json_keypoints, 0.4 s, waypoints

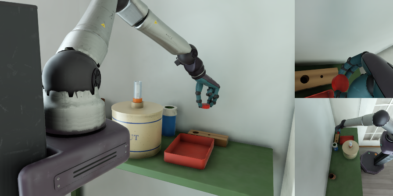R 704 -31 183, 0 0 -100, 88 -47 1, 31, tips 15 23 124, 24 69 125, 6 70 125, -10 41 56, -22 41 51. Base. Camera -278 -438 445, 79 57 -23, 59 -81 3
{"arm": {"points": [703.8, -30.4, 303.0, 681.7, -18.8, 182.9, 727.0, -42.9, 183.1], "thumb": [14.8, 23.1, 124.3], "index": [24.1, 69.1, 125.4], "middle": [6.0, 69.7, 125.1], "ring": [-10.0, 40.9, 56.5], "little": [-21.5, 41.0, 51.2]}, "base": [0.0, 0.0, 0.000]}

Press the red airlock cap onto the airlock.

{"arm": {"points": [629.8, 40.4, 369.6, 612.4, 45.9, 249.6, 647.0, 35.5, 249.6], "thumb": [17.8, 51.1, 115.3], "index": [22.1, 54.3, 121.4], "middle": [5.9, 56.9, 120.0], "ring": [-10.0, 42.4, 56.0], "little": [-21.0, 40.7, 51.2]}}
